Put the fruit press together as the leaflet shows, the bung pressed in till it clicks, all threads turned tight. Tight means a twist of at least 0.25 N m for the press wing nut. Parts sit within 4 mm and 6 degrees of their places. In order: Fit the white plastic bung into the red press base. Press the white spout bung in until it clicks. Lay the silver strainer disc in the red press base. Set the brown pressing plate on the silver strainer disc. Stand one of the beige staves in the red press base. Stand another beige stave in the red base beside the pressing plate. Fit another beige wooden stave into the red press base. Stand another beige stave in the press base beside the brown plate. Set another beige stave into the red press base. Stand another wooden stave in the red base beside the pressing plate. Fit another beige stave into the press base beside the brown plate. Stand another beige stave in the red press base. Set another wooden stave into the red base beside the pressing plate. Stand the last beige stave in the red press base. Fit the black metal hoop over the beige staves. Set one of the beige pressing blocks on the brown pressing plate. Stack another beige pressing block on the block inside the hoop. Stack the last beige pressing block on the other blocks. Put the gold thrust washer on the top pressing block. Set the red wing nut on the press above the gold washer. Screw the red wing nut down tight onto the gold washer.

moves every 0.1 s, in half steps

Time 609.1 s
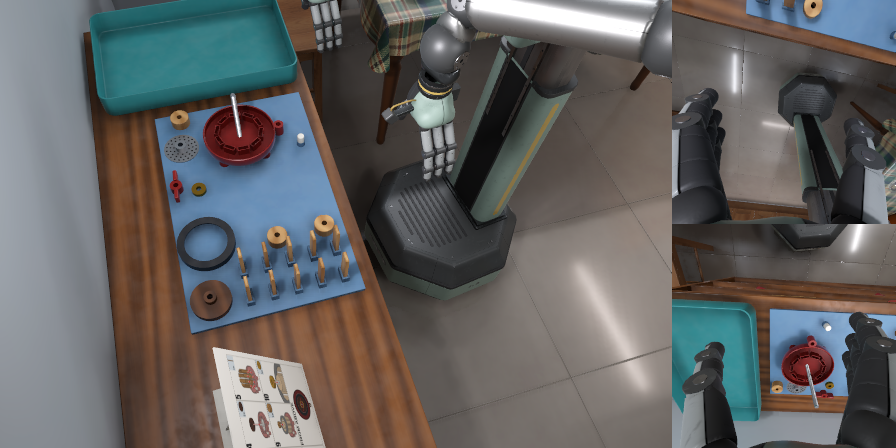C560 R502729515500600501540501408126t500425645i523574647m500574647r477574647e507632584 L552711414499600500460500592126t500576645i523426647m500426647r477426647e616617381

R502498501 L502498501
Ri500503499r500503499
Ri500511495r500511495
Ri500517491r500517491
Ri500519489r500519489
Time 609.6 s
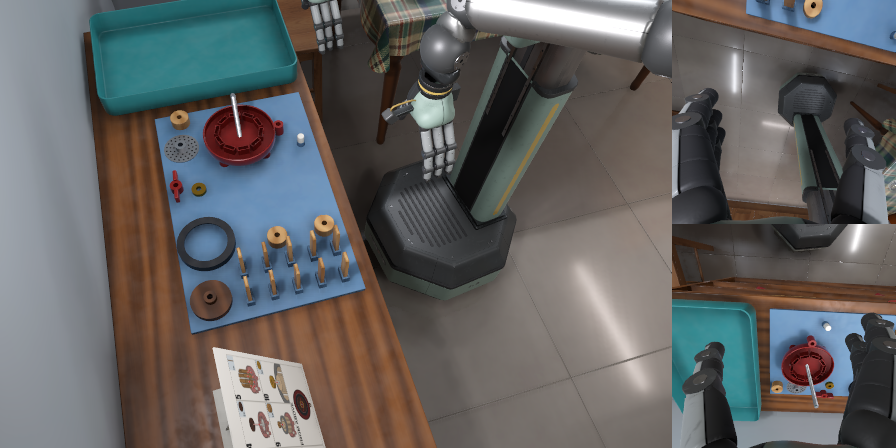C560 R502729515500600501540501408126t500425645i523586641m500574647r477586641e507632584 L552711414499600500460500592126t500576645i523426647m500426647r477426647e616617381

Ri500516489r500516489
Ri500512491r500512491
Ri500508493r500508493
Ri500505496r500505496
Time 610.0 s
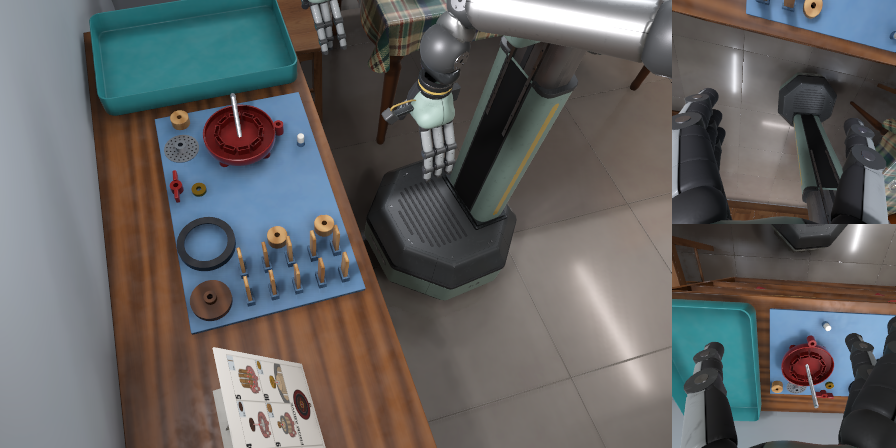C560 R502729515500600501540501408126t500424645i523601630m500574647r477601630e507632584 L552711414499600500460500592126t500576645i523426647m500426647r477426647e616617381

hold
Rt500502500m500499500
Rt500510503i500497502m500485504r500497502
Rt500501500i500500501m500499500r500500501
Rt500506502i500500501m500491503r500500501
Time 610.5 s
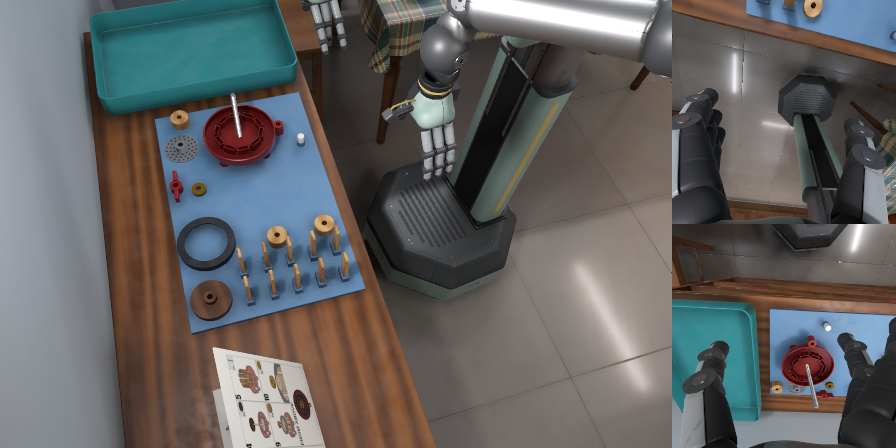C560 R502729515500600501540501408121t500429646i523601630m500567649r477601630e507632584 L552711414499600500460500592126t500576645i523426647m500426647r477426647e616617381

Rt500517504i500497503m500474503r500497503
Rt500500499i500501500m500501498r500501500
Rt500508501i500499500m500490501r500499500
Rt500523501i500499501m500468498r500499501
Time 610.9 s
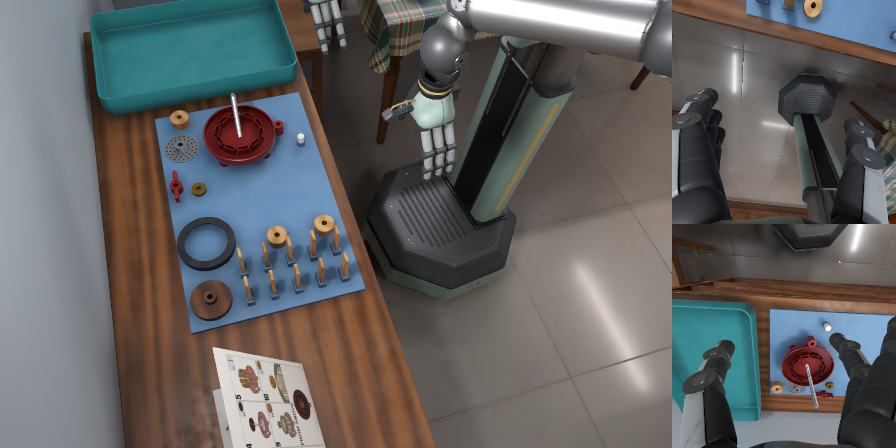C560 R502729515500600501540501408100t500437648i523600631m500554651r477600631e507632584 L552711414499600500460500592126t500576645i523426647m500426647r477426647e616617381

Rt500496497i500502498m500508496r500502498
Rt500497497i500501499m500509497r500501499
Rt500500497i500501499m500505496r500501499
Rt500508498m500501498
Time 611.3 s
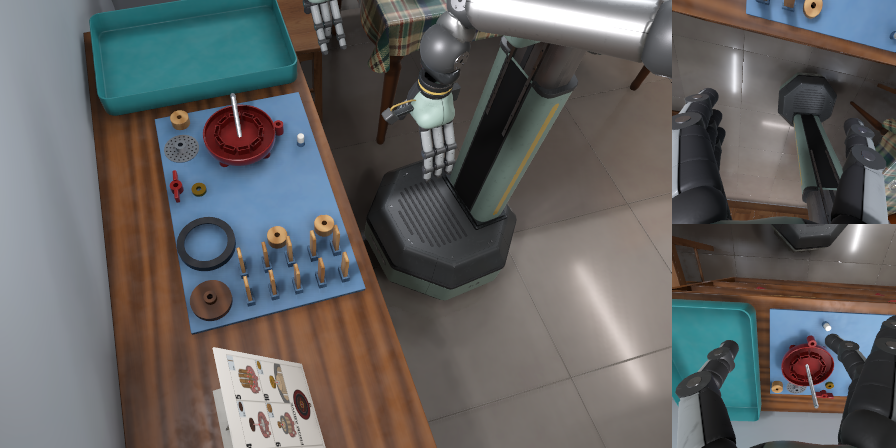C560 R502729515500600501540501408090t500442647i523599632m500550648r477599632e507632584 L552711414499600500460500592126t500576645i523426647m500426647r477426647e616617381

Rt500498498m500508498
Ri500504496r500504496
Ri500503497r500503497
Ri500503497r500503497
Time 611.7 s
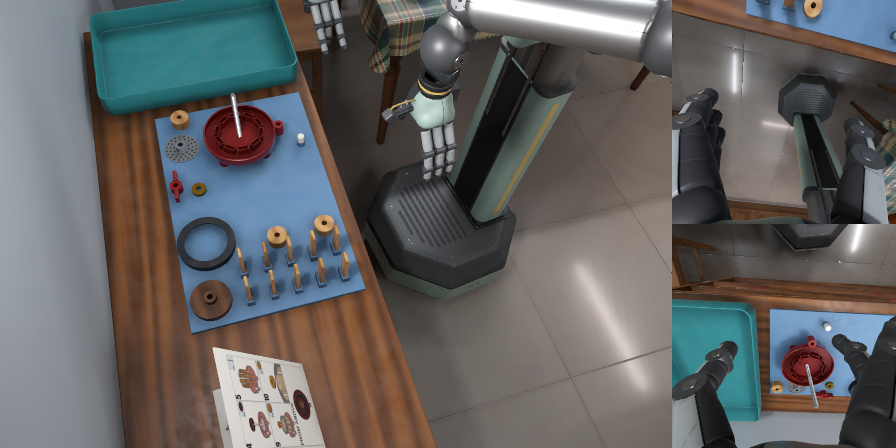C560 R502729515500600501540501408103t500439645i523600631m500559647r477600631e507632584 L552711414499600500460500592126t500576645i523426647m500426647r477426647e616617381

Ri500504497r500504497
hold
Ri500502498r500502498
Rt500501500m500499500
Rt500503501m500496501
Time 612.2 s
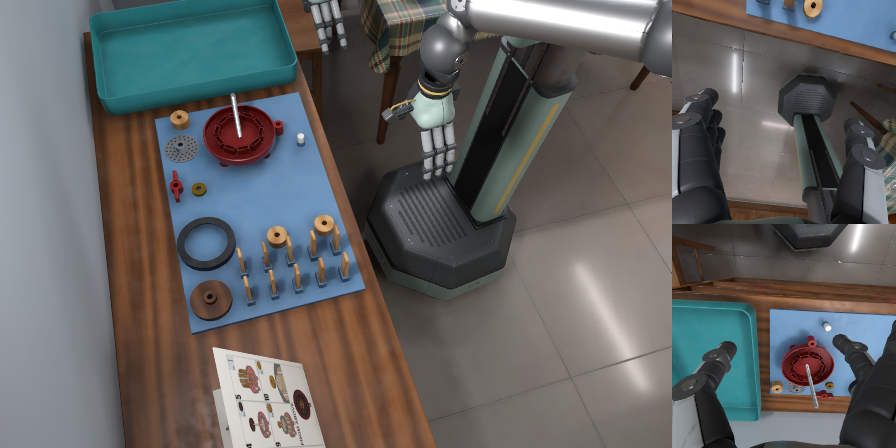C560 R502729515500600501540501408103t500439645i523603629m500560646r477603629e507632584 L552711414499600500460500592126t500576645i523426647m500426647r477426647e616617381

Rt500510501i500496503m500486501r500496503
Rt500503500i500499500m500497500r500499500
Rt500507501i500500501m500489501r500500501
Rt500521500i500497502m500469497r500497502
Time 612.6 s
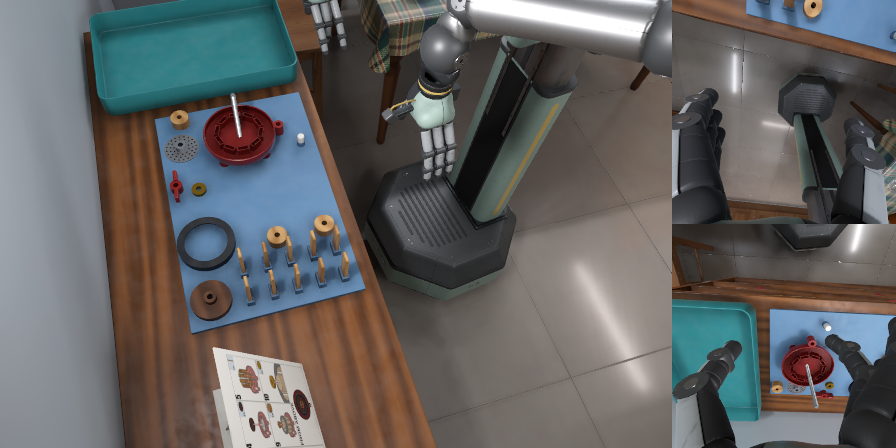C560 R502729515500600501540501408089t500444645i523601630m500551647r477601630e507632584 L552711414499600500460500592126t500576645i523426647m500426647r477426647e616617381

Rt500499499i500502499m500503499r500502499
Rt500497499m500510499
Rt500493499m500516500
Rt500497499m500506499
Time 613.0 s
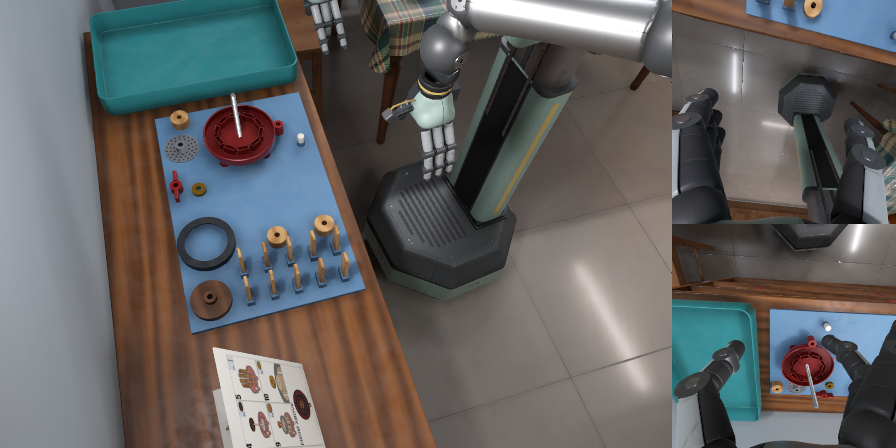C560 R502729515500600501540501408085t500447645i523603629m500550647r477603629e507632584 L552711414499600500460500592126t500576645i523426647m500426647r477426647e616617381

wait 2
Rm500501500
hold
Rt500502500m500499500
Rt500504500m500496500
Rt500511500i500498502m500484500r500498502
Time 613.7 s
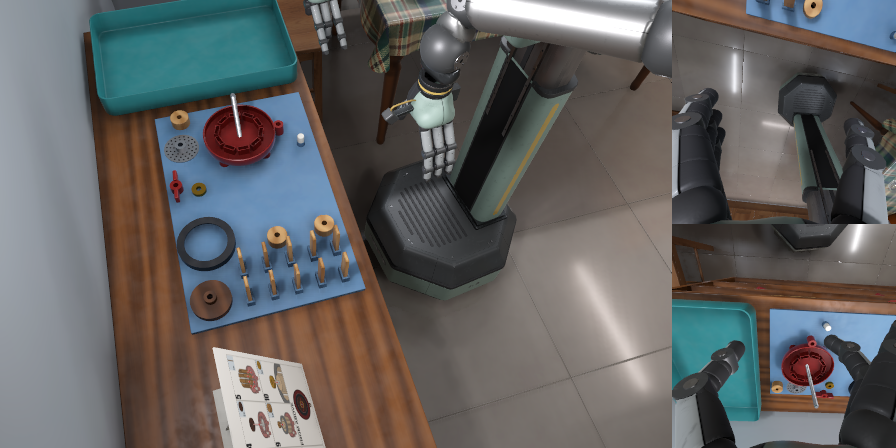C560 R502729515500600501540501408083t500449645i523603629m500549646r477603629e507632584 L552711414499600500460500592126t500576645i523426647m500426647r477426647e616617381

Rt500502500i500499500m500495500r500499500
Rt500497500m500500501
Rt500498500i500501499m500504500r500501499
Rt500498500i500503497m500500499r500503497
Rt500503500m500498499
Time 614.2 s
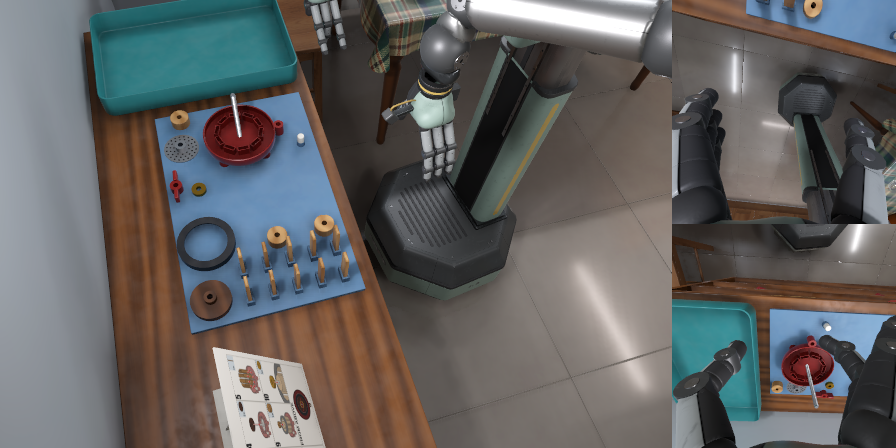C560 R502729515500600501540501408077t500450645i523599632m500544646r477599632e507632584 L552711414499600500460500592126t500576645i523426647m500426647r477426647e616617381

Rm500498500
Rt500511500i500502498m500488500r500502498
Rt500501500i500504496m500499500r500504496
Rt500503500i500504496m500499500r500504496
Rt500499500m500500501
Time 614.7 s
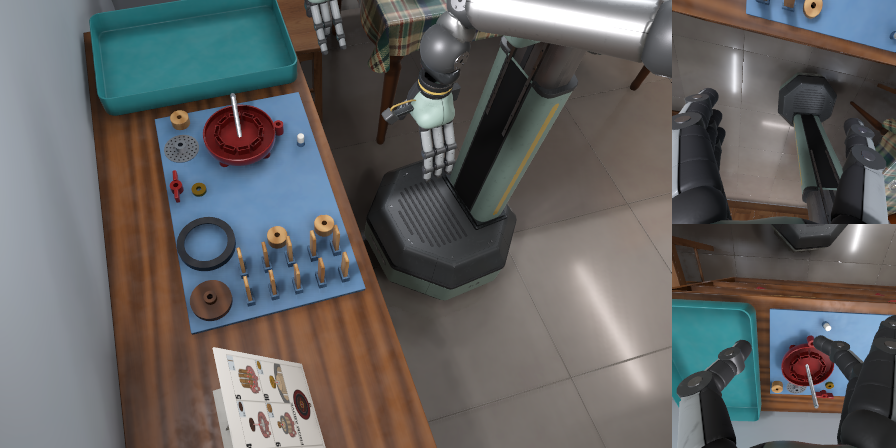C560 R502729515500600501540501408068t500455645i523598633m500540646r477598633e507632584 L552711414499600500460500592126t500576645i523426647m500426647r477426647e616617381

Rt500504500m500498500
Rt500501500
Rt500512499i500503498m500483497r500503498
Rt500501500i500504496m500499500r500504496
Rt500503500i500504496m500501500r500504496
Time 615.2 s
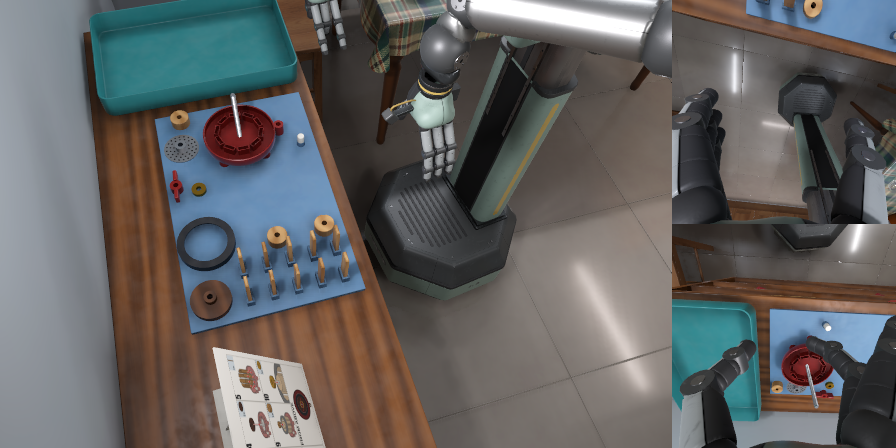C560 R502729515500600501540501408052t500461645i523600632m500530646r477600632e507632584 L552711414499600500460500592126t500576645i523426647m500426647r477426647e616617381

Rm500503501
Rt500504500
Rm500493500
Rt500518497i500497503m500474493r500497503
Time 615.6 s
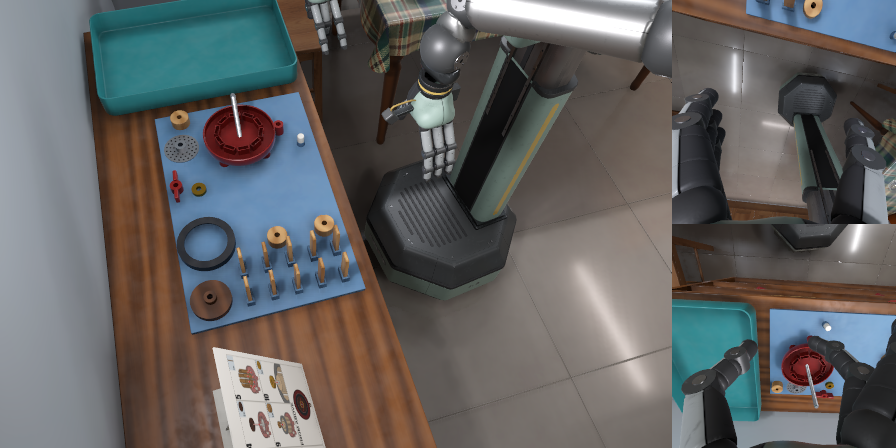C560 R502729515500600501540501408052t500463645i523602629m500533646r477602629e507632584 L552711414499600500460500592126t500576645i523426647m500426647r477426647e616617381

Rt500502500i500501500m500500501r500501500
Rt500502500m500505501
Rt500498501i500501499m500510503r500501499
hold
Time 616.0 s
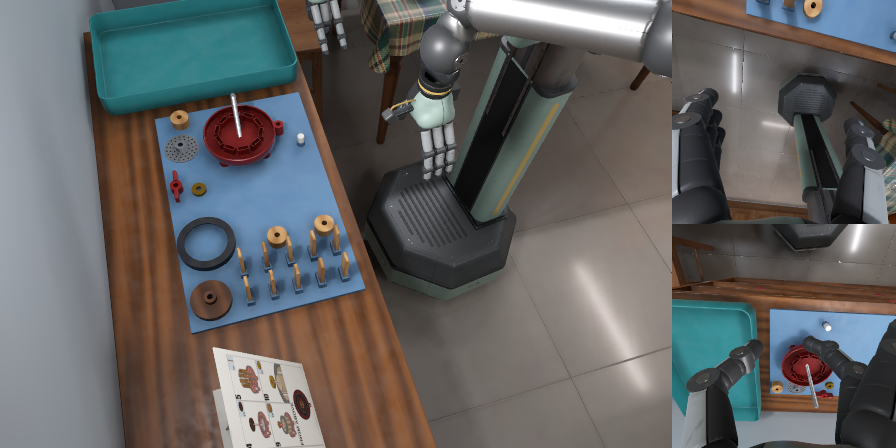C560 R502729515500600501540501408043t500468644i523602630m500529646r477602630e507632584 L552711414499600500460500592126t500576645i523426647m500426647r477426647e616617381

Rm500500501
Rt500503500m500498500
Rt500507499i500501499m500488497r500501499
Rt500501500i500502498m500498499r500502498
Rm500500501
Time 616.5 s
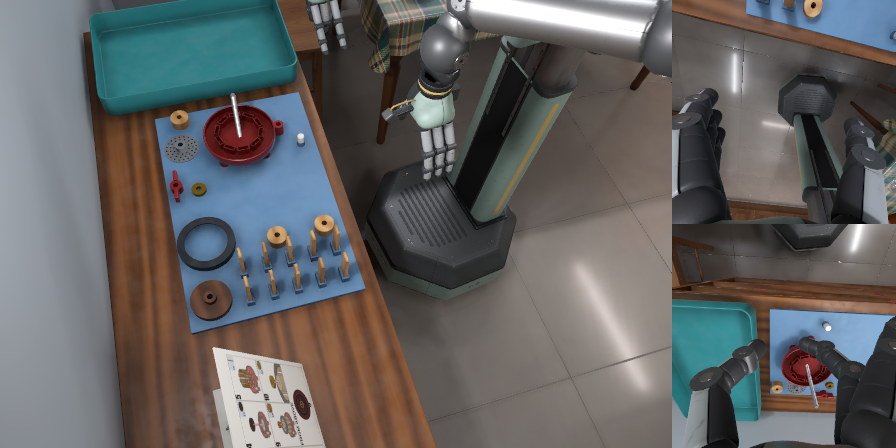C560 R502729515500600501540501408033t500472644i523600631m500523645r477600631e507632584 L552711414499600500460500592126t500576645i523426647m500426647r477426647e616617381

Rt500502500m500502501
Rt500504500i500502498m500495499r500502498
Rt500511497i500499500m500482494r500499500
Rt500501500i500503498m500500501r500503498
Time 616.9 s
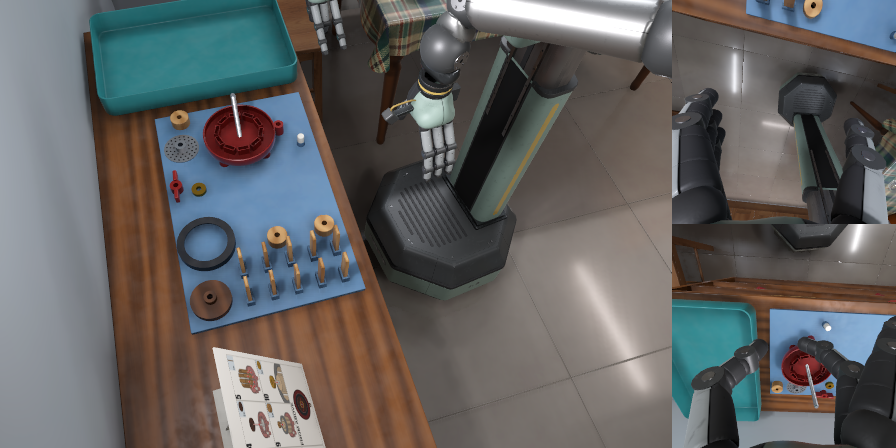C560 R502729515500600501540501408026t500475644i523599632m500519645r477599632e507632584 L552711414499600500460500592126t500576645i523426647m500426647r477426647e616617381

Rt500500501m500501501
Rt500497502m500506503
R499514487m500501501
R493540465500502500500t500504499i500501499m500494498r500501499
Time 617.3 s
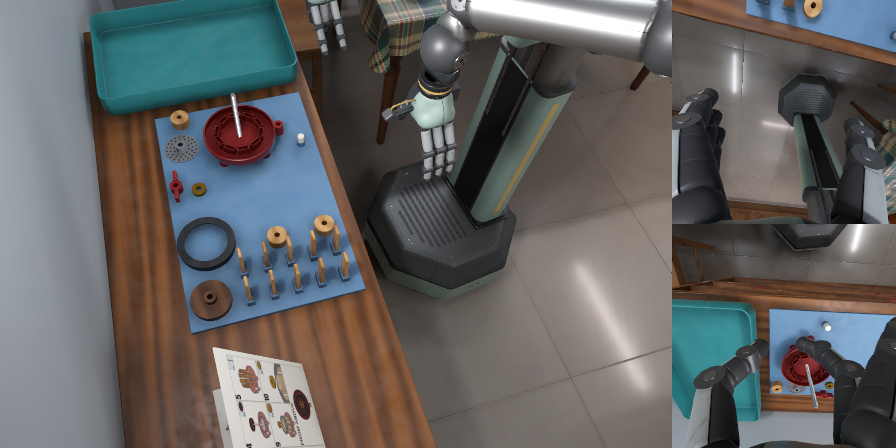C560 R502730514500600501540501408029t500474645i523601631m500521647r477601631e507632582 L552711414499600500460500592126t500576645i523426647m500426647r477426647e616617381

R486560444t500503500i500502498m500501500r500502498
R484570431500502500500t500502500m500502500
R483574427498502501500i500503497r500503497 L502500501
R485576427498502501500e480544414
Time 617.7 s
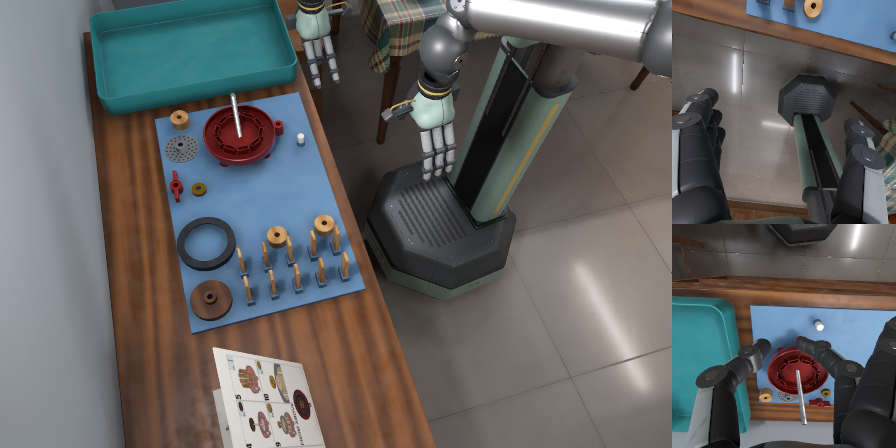C560 R498745500501600501538501408026t500477645i523600631m500521646r477600631e501641566 L552711414499600500460500592126t500576645i523426647m500426647r477426647e616617381

R484576429498502501500e487544413
R484574429498504501500
R484576431
R483578433
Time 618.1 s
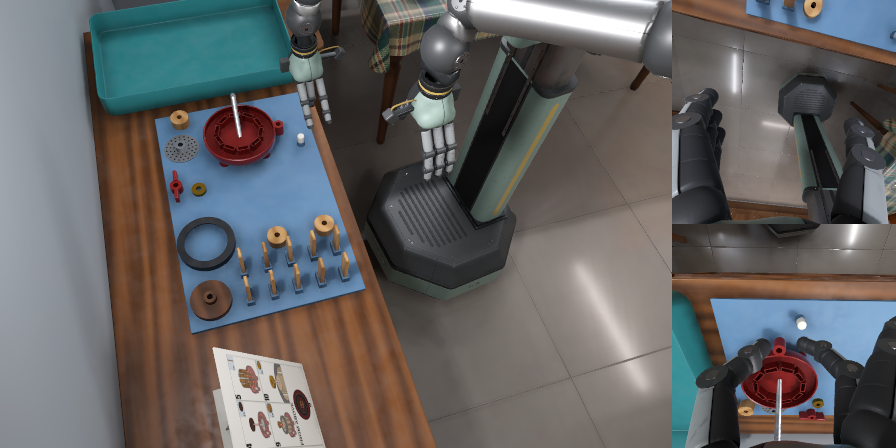C560 R495762484501600501536500407027t500477645i523600631m500521646r477600631e499652547 L552711414499600500460500592126t500576645i523426647m500426647r477426647e616617381

R488580447499502502500
R494582469
R497560489
R500524500
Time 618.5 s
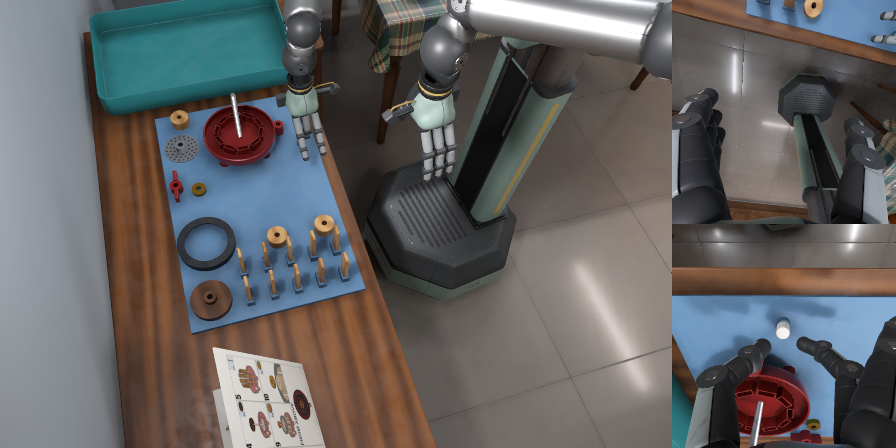C560 R493779476500600501535501406027t500477645i523600631m500521646r477600631e500664536 L552712413499600500460500592126t500576645i523426647m500426647r477426647e616617381

hold
R501498502
hold
R501508502e500502494
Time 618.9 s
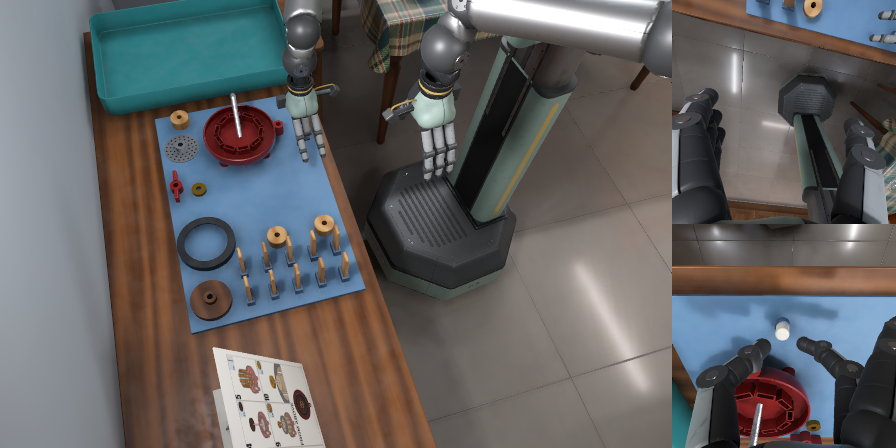C560 R493779476500600500535501406027t500477645i523600631m500521646r477600631e500665536 L552711414499600500460500592126t500576645i523426647m500426647r477426647e616617381

R501522502i500502498r500502498e503514490
R501530504t500504500m500497500e503522490
R501532504t500505500m500496500e503524490
R499522502498500499500t500505500i500503497m500496500r500503497e502516492
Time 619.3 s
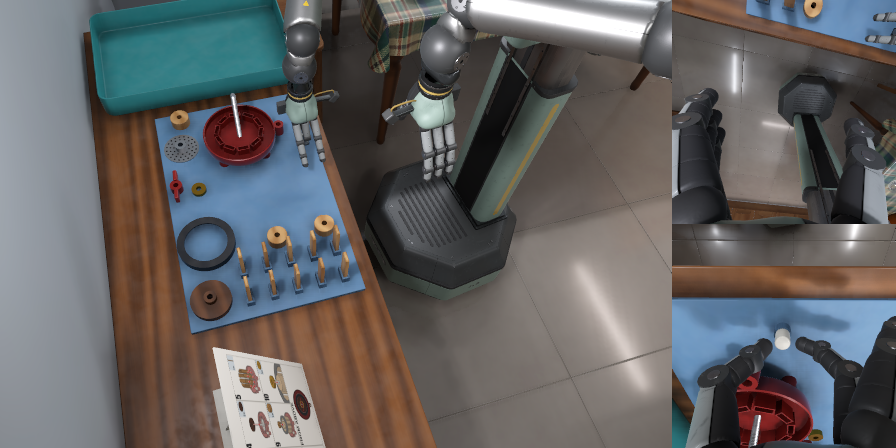C560 R493785476500600500535501406022t500479645i523599632m500519646r477599632e500668535 L552711414499600500460500592126t500576645i523426647m500426647r477426647e616617381

R501510502t500505500m500496500
R501500502t500505500m500496500
Rt500505500m500496500
Rt500501500m500499500
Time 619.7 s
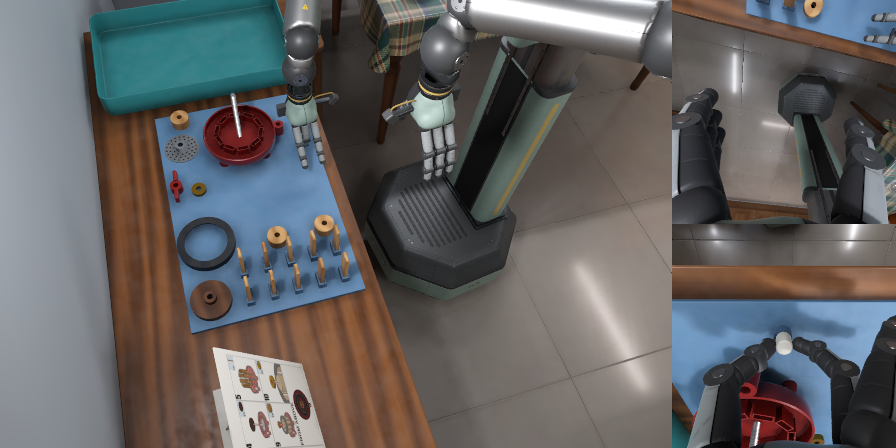C560 R493787476500600500535500406015t500483645i523599632m500516647r477599632e500669535 L552711414499600500460500592126t500576645i523426647m500426647r477426647e616616381

Rt500508497i500502498m500487495r500502498
Rt500516492i500499501m500476488r500499501
Rt500521490i500496503m500470484r500496503
R501486502t500520490i500494504r500494504
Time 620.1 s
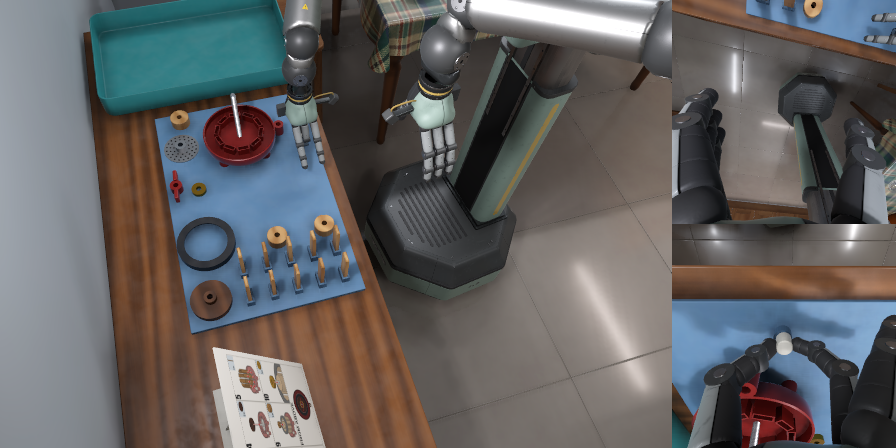C560 R493787476500600500535500406012t500485644i523597634m500514646r477597634e500669535 L552711414499600500460500592126t500576645i523426647m500426647r477426647e616616381

R501468502i500494504r500494504
R487454509500506500500i500493504r500493504
R466446519500518500500i500493504r500493504
R449446527500526500500i500493504r500493504
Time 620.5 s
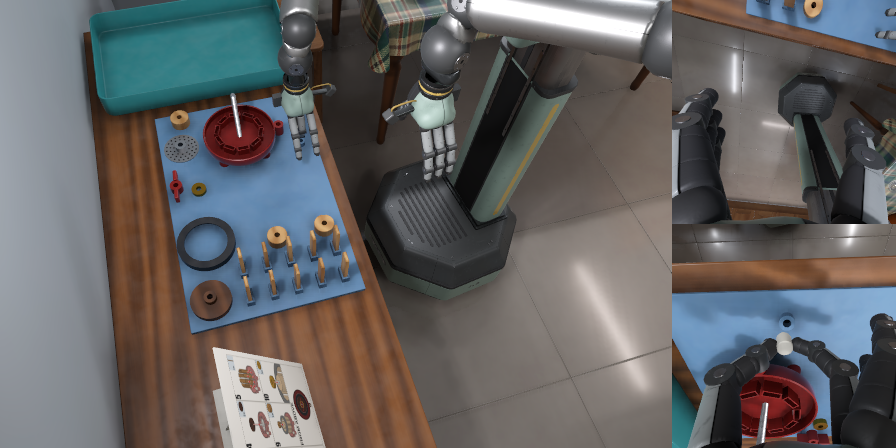C560 R489778478500600500530500404012t500485644i523588640m500514646r477588640e499663538 L552711414499600500460500592126t500576645i523426647m500426647r477426647e616616381

R441452533500528500500i500493504r500493504
R449472527500524500500i500493504r500493504
R466500519500518500500i500493503r500493503
R484512512500510500500
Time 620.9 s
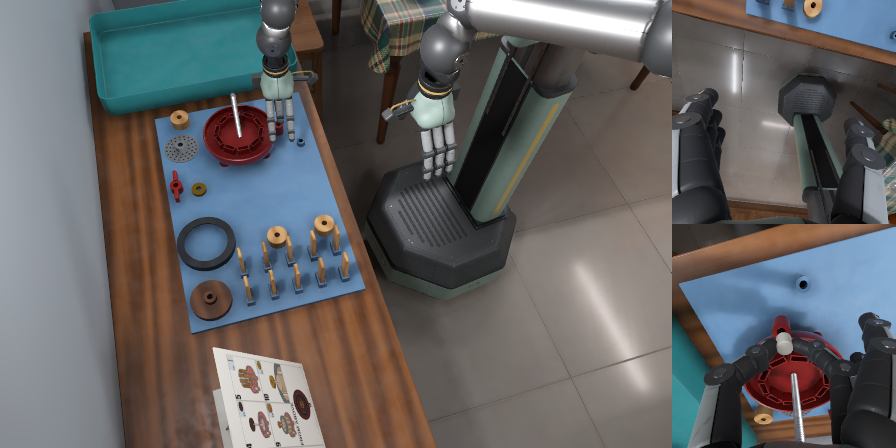C560 R478772483500600500512500401012t500485644i523580644m500514646r477580644e498661544 L552711414499600500460500592126t500576645i523426647m500426647r477426647e616616381

hold
hold
hold
hold
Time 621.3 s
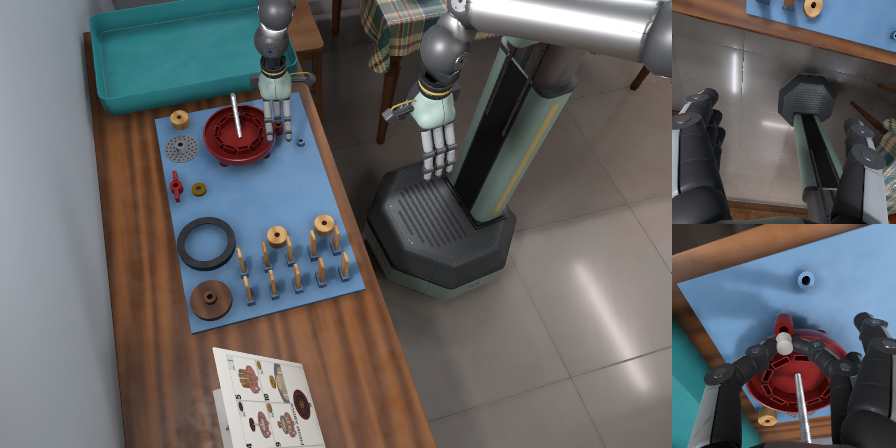C560 R478773483500600500511500401012t500485644i523577645m500514646r477577645e498662544 L552711414499600500460500592126t500576645i523426647m500426647r477426647e616616381

hold
R501498502
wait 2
R501504502496500499500
R501510502494500498500
R501514504
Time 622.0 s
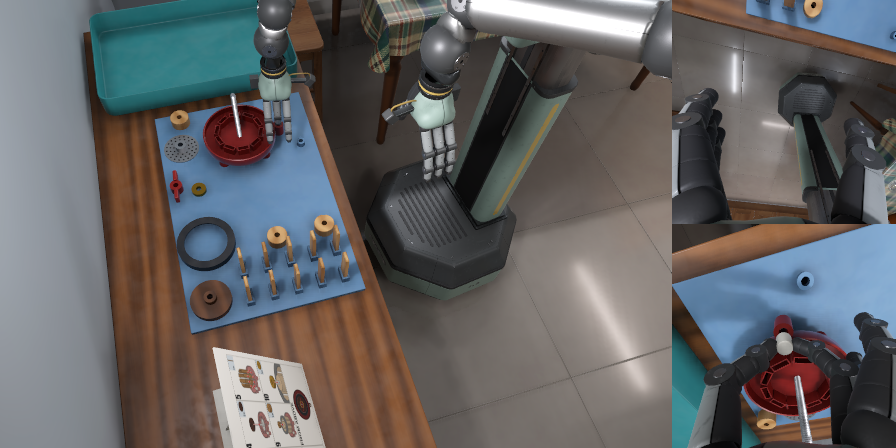C560 R478775483501600498511497401012t500485644i523577645m500514646r477577645e498663545 L552711414499600500460500592126t500576645i523426647m500426647r477426647e616616381

R501512502
R501512502
R501514502
hold
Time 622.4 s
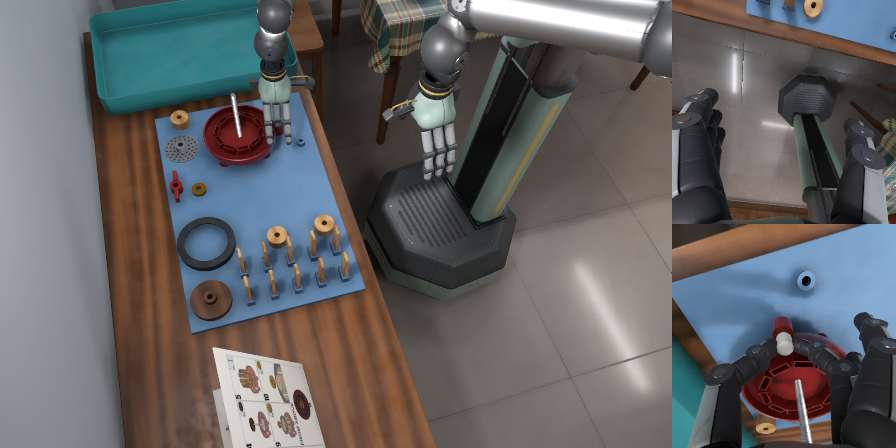C560 R478777483501600497511497401011t500486644i523577645m500515646r477577645e498665545 L553711414499600500460500592126t500576645i523426647m500426647r477426647e616616381

hold
hold
R503506503500500500500t500514494m500477489
Rt500505498m500492497
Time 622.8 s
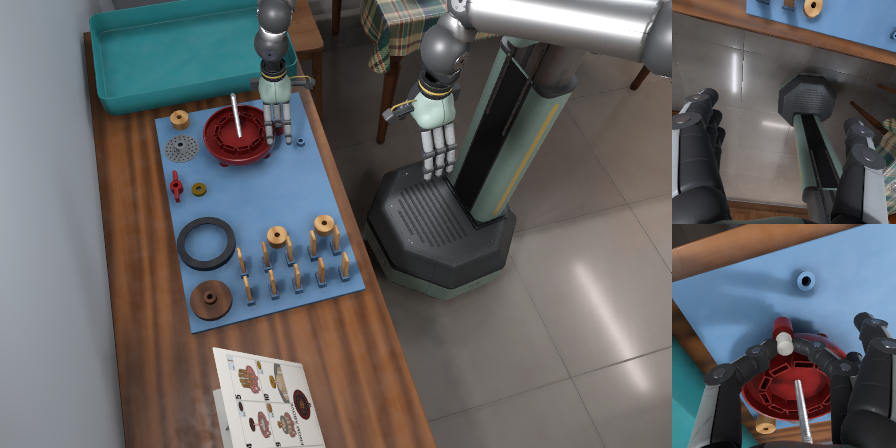C560 R478777483501600497511497401012t500486644i523577645m500515646r477577645e498665545 L552711414499600500460500592126t500576645i523426647m500426647r477426647e616616381

Rt500499500m500500501
R501506504m500501500
Rt500499500
Rt500499500m500500499
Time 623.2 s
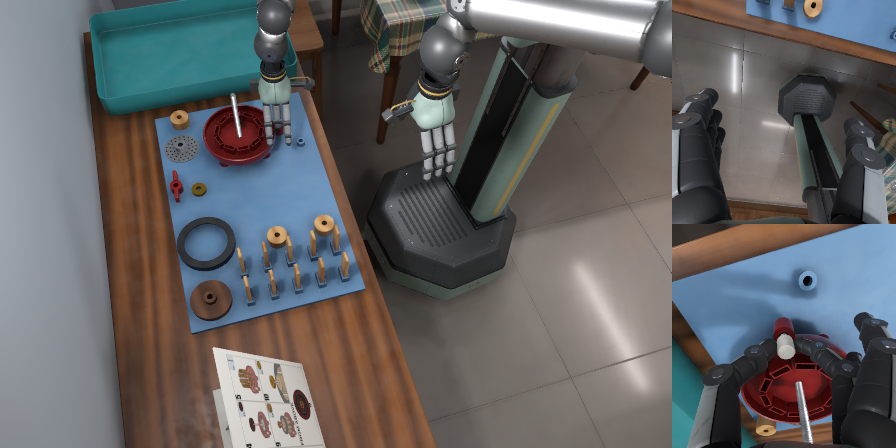C560 R478778484501600497511497401016t500484644i523577645m500517646r477577645e498666545 L552711414499600500460500592126t500576645i523426647m500426647r477426647e616617381

Rt500496500i500502499m500502500r500502499
Rt500495500m500503500
hold
Ri500511495r500511495
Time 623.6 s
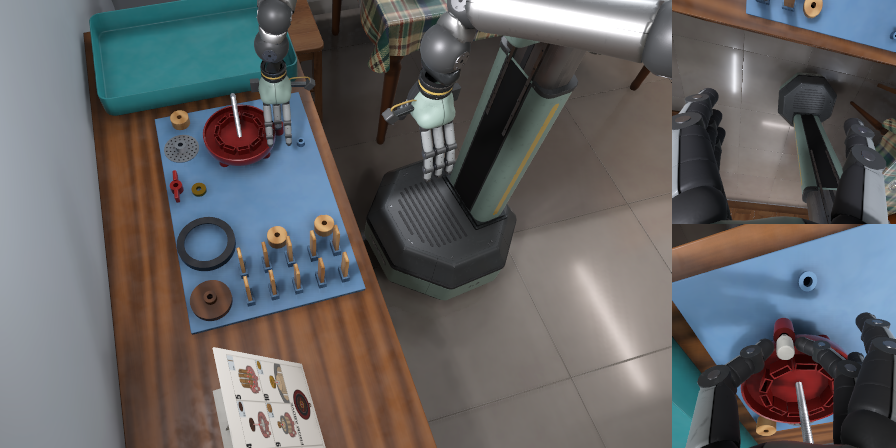C560 R478778484501600497511497401023t500480644i523579644m500520646r477579644e498666545 L552711414499600500460500592126t500576645i523426647m500426647r477426647e616616381

R501496502t500498500i500513493r500513493
R501482502i500516490r500516490e498486499
R502468499t500499501i500513491r500513491e501476496
R503466488502500501500t500499501i500510493r500510493
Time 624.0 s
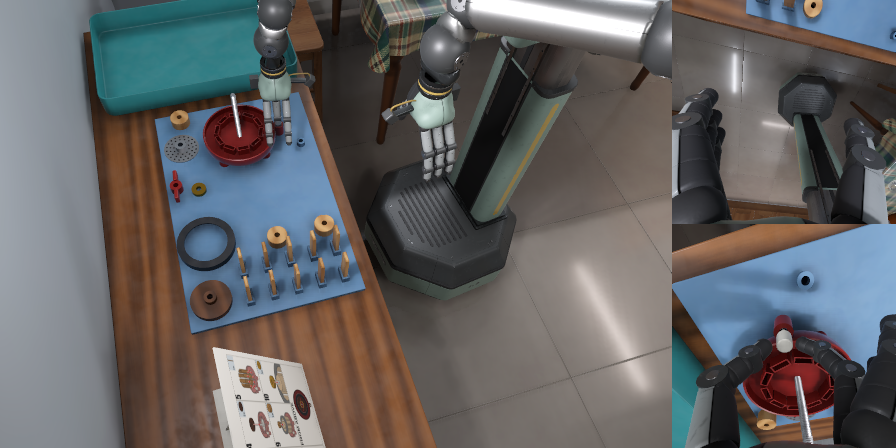C560 R478774483501600497511497401025t500478645i523598633m500520646r477598633e498663545 L552711414499600500460500592126t500576645i523426647m500426647r477426647e616617381

R504474476504500501500i500506495m500501500r500506495
R506492472504500501500i500503497r500503497
R504506476504500501500
R503516488i500504496r500504496
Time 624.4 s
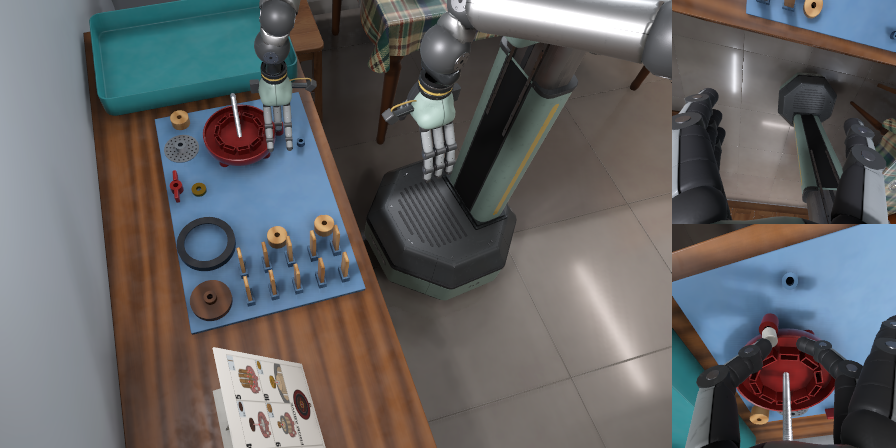C560 R478773478500600500511500401026t500477645i523599633m500521646r477599633e499662539 L552711414499600500460500592126t500576645i523426647m500426647r477426647e616616381

R502520501i500504496r500504496
R502526507
R500534506
R501538504t500498501
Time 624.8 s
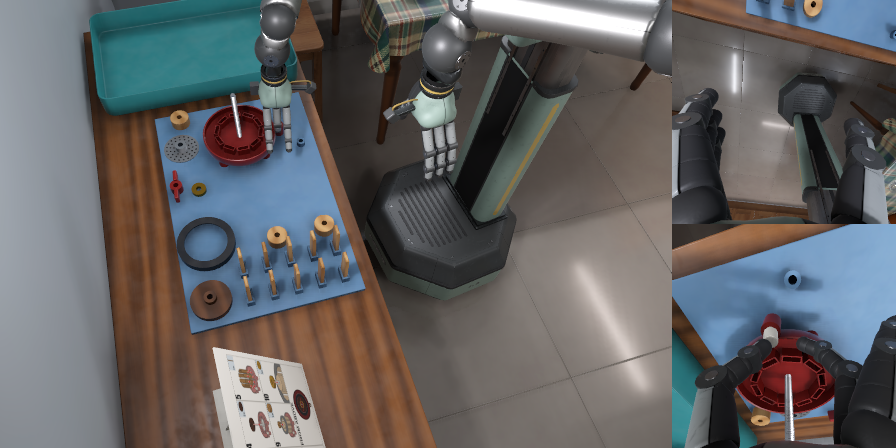C560 R478774479499600502510502401026t500477644i523599633m500521646r477599633e500663537 L553711414499600500460500592126t500576645i523426647m500426647r477426647e616616381

R502538501
R504538499t500499502
Ri500504496r500504496
hold
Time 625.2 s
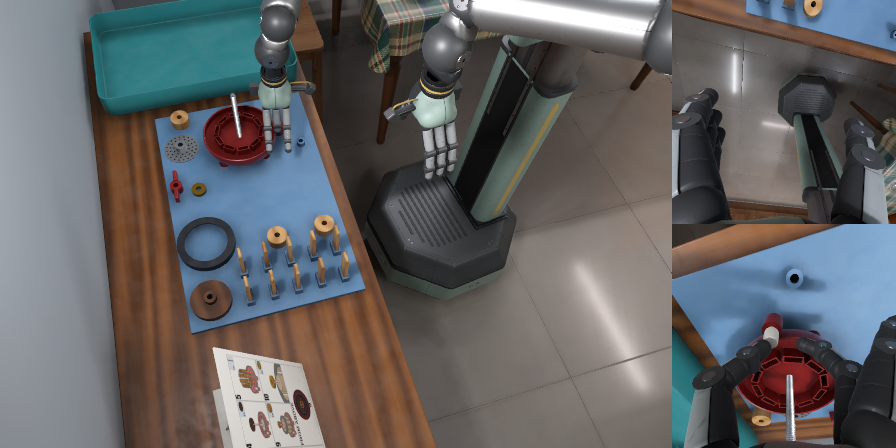C560 R478775479499600503510503401026t500477643i523599633m500521646r477599633e500664536 L553711414499600500460500592126t500576645i523426647m500426647r477426647e615616381

Rt500499504
hold
R508540494i500504496r500504496
R508544492t500500504
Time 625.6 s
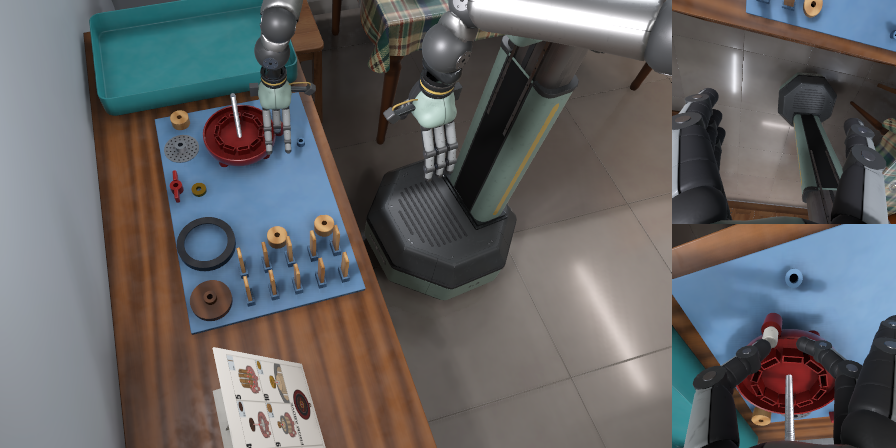C560 R478775479499600503510504401027t500476644i523598633m500521646r477598633e500664535 L553711414499600500460500592126t500576645i523426647m500426647r477426647e615617381

R508544492
Rt500501504
Rt500502504i500504496r500504496
R509546496
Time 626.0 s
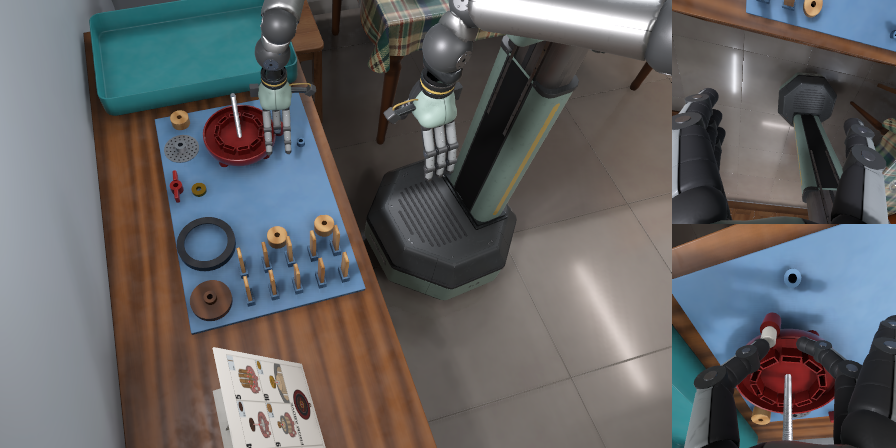C560 R478775478498600504510504401028t500475645i523598633m500521646r477598633e500664534 L553711414499600500460500592126t500576645i523426647m500426647r477426647e615617381

Rt500503503
R511550491t500504503
R514552485i500504496r500504496
Rt500505502
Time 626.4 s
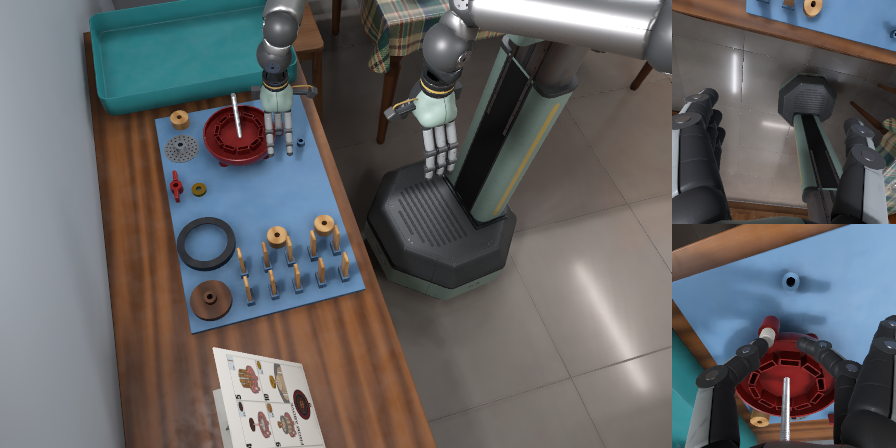C560 R479775477498600505510505401031t500473647i523598633m500521646r477598633e501665533 L553711414499600500460500592126t500576645i523426647m500426647r477426647e615617381

Rt500507501
R508546494t500509500
Ri500504496r500504496
R508544494t500511499
R508526494t500511499
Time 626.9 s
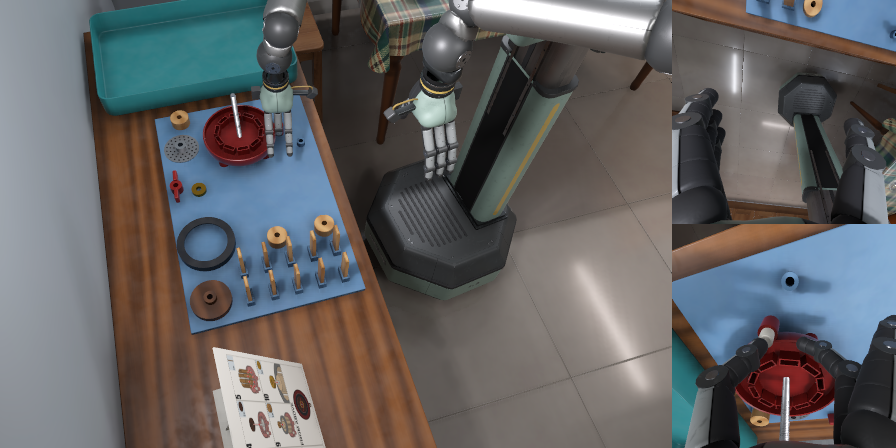C560 R478775477498600505510505401030t500473647i523597634m500521646r477597634e501665532 L553711414499600500460500592126t500576645i523426647m500426647r477426647e615617381

R508504494t500512498
R508472492t500512498i500504496r500504496e492476529
R508442494t500513497
R507430496t500510497
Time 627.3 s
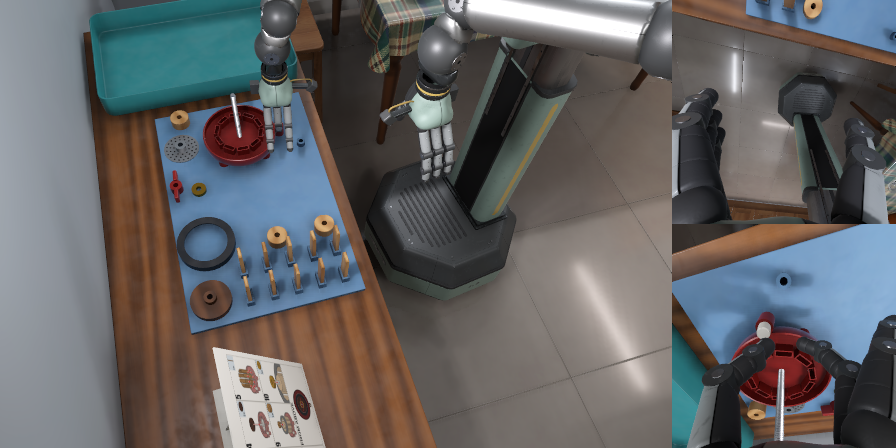C560 R479768476500600501511501401021t500483645i523597634m500521646r477597634e500660536 L552711413499600500460500592126t500576645i523426647m500426647r477426647e616617381

R507444504t500498499
R503470503t500494500
Ri500504497r500504497
hold
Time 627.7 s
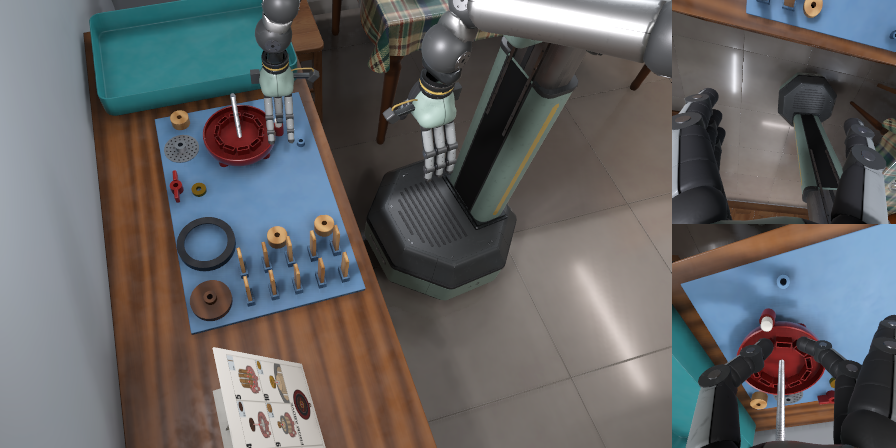C560 R480762476500600500511500401025t500479645i523598633m500521646r477598633e500656539 L553711414499600500460500592126t500576645i523426647m500426647r477426647e617617381

R499502502
Ri500504496r500504496
hold
R503498503i500504497r500504497
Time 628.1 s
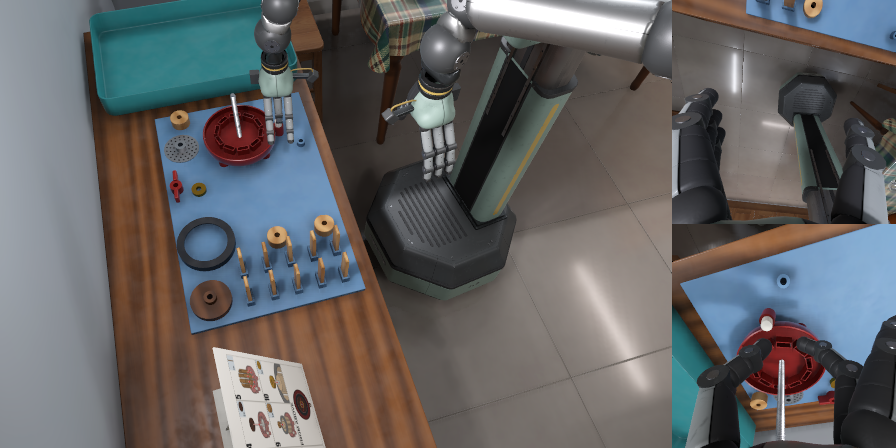C560 R479762476500600500511500401026t500478645i523599632m500521646r477599632e500656539 L552711414499600500460500592126t500576645i523426647m500426647r477426647e616617381

Ri500502498r500502498
Ri500503497r500503497
R501500502
hold
hold
